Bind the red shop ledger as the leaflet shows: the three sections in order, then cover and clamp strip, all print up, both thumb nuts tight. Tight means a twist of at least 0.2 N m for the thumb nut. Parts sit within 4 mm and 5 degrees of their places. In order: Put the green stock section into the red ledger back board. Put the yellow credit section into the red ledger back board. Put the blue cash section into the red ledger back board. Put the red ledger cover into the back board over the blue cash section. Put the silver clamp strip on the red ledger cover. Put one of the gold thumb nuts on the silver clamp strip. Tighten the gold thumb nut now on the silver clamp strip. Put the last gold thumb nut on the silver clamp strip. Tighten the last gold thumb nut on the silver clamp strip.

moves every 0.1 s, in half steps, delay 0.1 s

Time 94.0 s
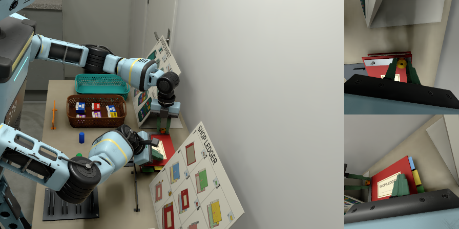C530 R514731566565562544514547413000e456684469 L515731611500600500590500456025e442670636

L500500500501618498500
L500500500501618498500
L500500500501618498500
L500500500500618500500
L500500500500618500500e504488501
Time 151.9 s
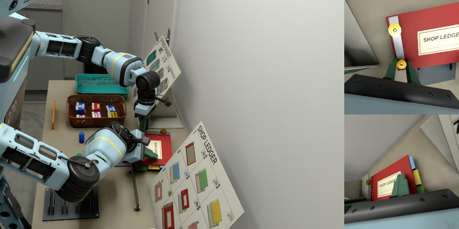C530 R509731566570561537505547412000e455686472 L496731610500600500447500415025e431667651

L497502503500620500500e503486505
L499502504502618501500
L499502504503620499500
L499502504501618498500
L501502504501618498500
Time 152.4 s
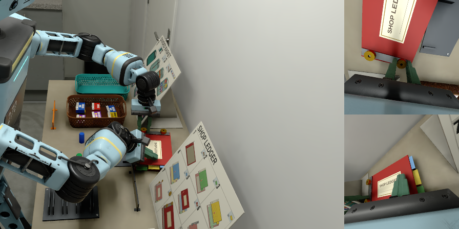C530 R509731566570561537505547412000e455686471 L496731609500600500401500511025e432665651

L501502504501618498500e501486503
L501502504501618498500
L501502504501618498500
L501502504501618498500
L503502503501618498500
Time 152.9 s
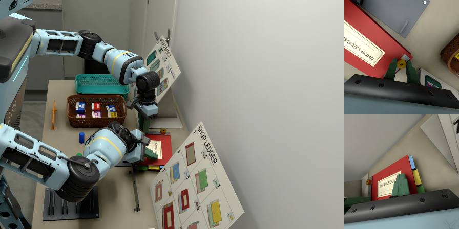C530 R509731566570561537505547412000e455686472 L496731610500600500477500597025e432662651

L503502503501610498500e501488503
L503502503499568497500
L501502503498524499500
L501502503500504500500
hold
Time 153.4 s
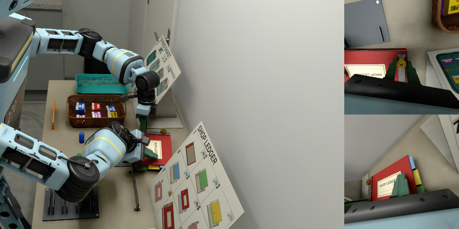C530 R509731566570561537505547412000e455686472 L496731610500600500518500598025e433661651

L502500501500500500510
L502500501500502500509
L502502501500498500500
L502502501500456500500
L502500501500408500500
L500500500500386500500
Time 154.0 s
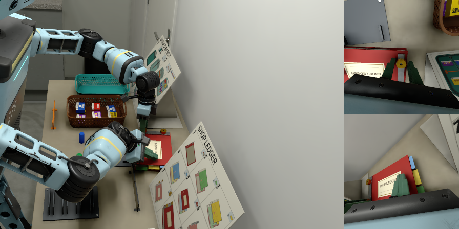C530 R509731566570561536504547412000e455686472 L496731610500600500485500599034e432662651

L500502500499382502500e498504499
L500500500499382502500
L503500499500382500500
L500502500499384502500
L500502500499382502500
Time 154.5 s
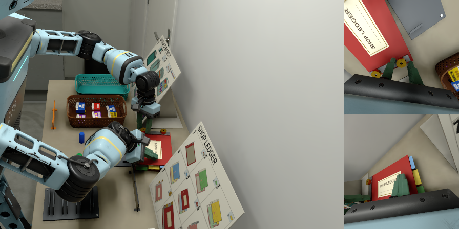C530 R509731566570561536504547412000e455686472 L496731610500600500405500531034e432664651

L502500501501382503500e501504498
L501500498499390502466
L501500498500430500500
L500502500500480500500
L500502500500540500500
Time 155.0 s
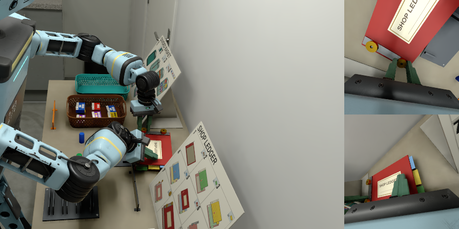C530 R509731566570561536504547412000e455686472 L496731610500600500409500458024e431666651

L500502500500592500500
L500502500500614500500e504488501
L500502500501618498500
L500502500501620498500
L500502500501618498500
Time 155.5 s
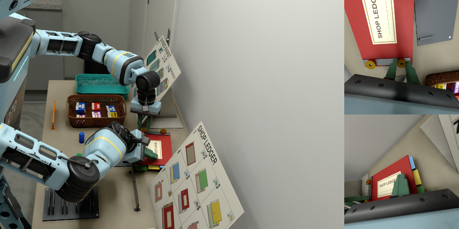C530 R509731566570561536504547412000e455686472 L496731610500600500415500553023e432663651

L498502499500620500500e502488501
L497502501500620500500
L497502501500620500500
L497502501500610500500
L497500501500570500500
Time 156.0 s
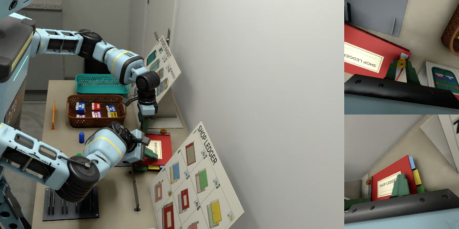C530 R509731566570561537504547412000e455686472 L496731610500600500507500600023e433662651

L497500501500526500500
hold
hold
L499500504502502501522
hold
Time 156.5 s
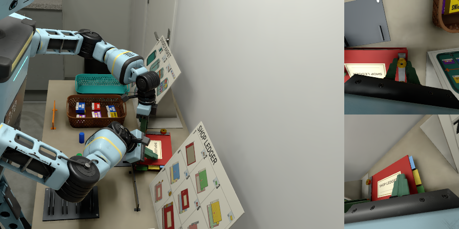C530 R509731566570562537504547412000e455686472 L496731610500600500518500598023e433661651

L499500502500500500500
hold
R501504498 L501498498
R501488498 L500476500
R499466497499500502540 L500450500500500500525
